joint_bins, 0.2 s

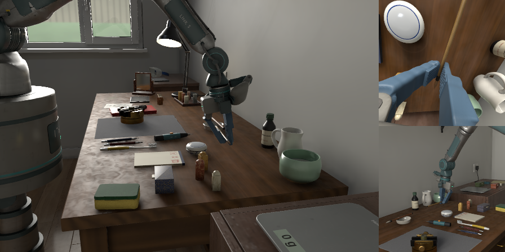R joints 13 56 86 2 28 79, 686 -151 60, 19 -2 -98, 98 -8 19, 7. Torso joints 210. Camera 361 -1026 373, 22 94 -28, 97 -22 1

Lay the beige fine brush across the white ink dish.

110 127 131 121 124 147 0 128
